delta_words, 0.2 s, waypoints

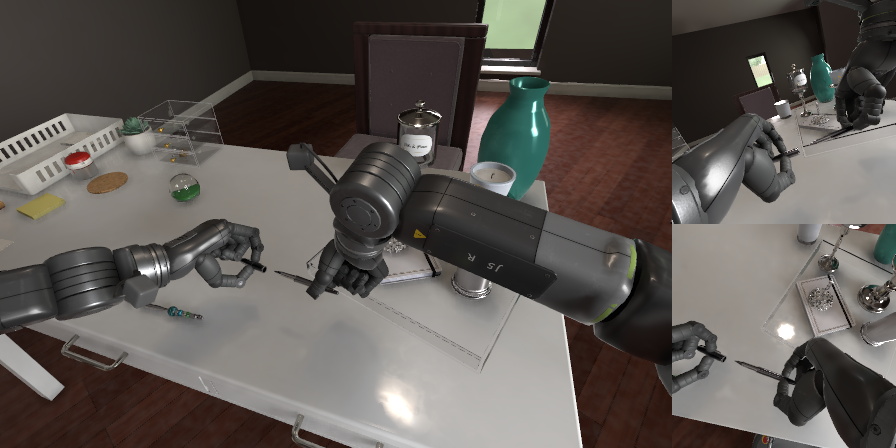R -50 398 331, -56 80 -22, 43 50 75, 0, tips 18 36 106, 19 54 107, 6 45 63, -10 43 56, -22 42 51. L -152 397 394, 57 79 20, -39 49 -78, 1, tips 18 -34 106, 19 -56 108, 7 -44 66, -10 -42 59, -22 -41 53. Camera 479, -4 63 77, 100 7 0

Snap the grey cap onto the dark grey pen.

R right 1 tipaway 0 open 1t501505498i501495497m500500500r500500500l500500500 L right 11 near 3 tipaway 1 ccw 2 close 1t500499500i501503498m500500500r500500500l500500500
